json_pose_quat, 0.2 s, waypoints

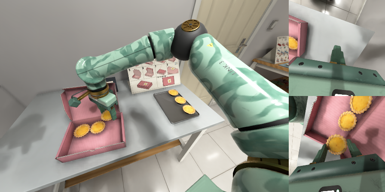R 514 -27 111, 0 -1 -100, 86 51 0, 61. L 500 328 122, 0 0 -100, 9 100 -1, 0. Base. Head -28 40. Camera 189 -40 454, 68 -36 -64, -47 -88 0
{"right": {"position": [0.514, -0.027, 0.111], "rotation": [0.003, 0.493, 0.870, -0.001], "gripper": 0.061}, "left": {"position": [0.500, 0.328, 0.122], "rotation": [0.001, -0.044, -0.999, 0.002], "gripper": 0.000}, "base": [0.000, 0.000, 0.000], "head": [-0.487, 0.699]}

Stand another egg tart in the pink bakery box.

{"right": {"position": [0.514, -0.026, 0.097], "rotation": [0.003, 0.492, 0.871, 0.000], "gripper": 0.060}, "left": {"position": [0.499, 0.328, 0.123]}}
